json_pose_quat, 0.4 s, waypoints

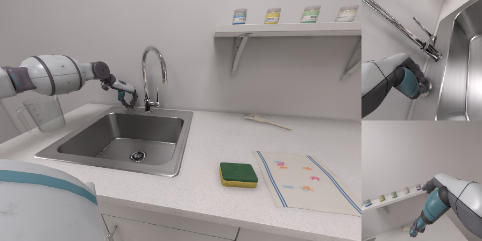R 828 -103 637, 6 86 -50, 89 18 41, 119, tips 21 -14 152, 30 130 154, 6 130 155. L 447 937 213, 6 30 -95, -100 0 -7, 8, tips 22 -45 151, 30 -70 153, 5 -77 154. Camera 230 76 523, 51 73 -45, 82 -57 0
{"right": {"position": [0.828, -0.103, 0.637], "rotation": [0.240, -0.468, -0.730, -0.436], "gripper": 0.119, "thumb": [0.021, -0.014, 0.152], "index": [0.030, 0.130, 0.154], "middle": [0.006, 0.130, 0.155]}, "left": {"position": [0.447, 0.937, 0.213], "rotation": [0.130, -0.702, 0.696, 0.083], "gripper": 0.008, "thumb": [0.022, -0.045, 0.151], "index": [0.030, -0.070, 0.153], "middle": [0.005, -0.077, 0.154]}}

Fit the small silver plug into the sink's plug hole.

{"right": {"position": [0.827, -0.104, 0.637], "rotation": [0.240, -0.468, -0.730, -0.437]}, "left": {"position": [0.423, 0.863, 0.223], "rotation": [0.125, -0.735, 0.661, 0.087], "gripper": 0.000, "thumb": [0.022, -0.055, 0.148], "index": [0.029, -0.066, 0.152], "middle": [0.006, -0.072, 0.152]}}
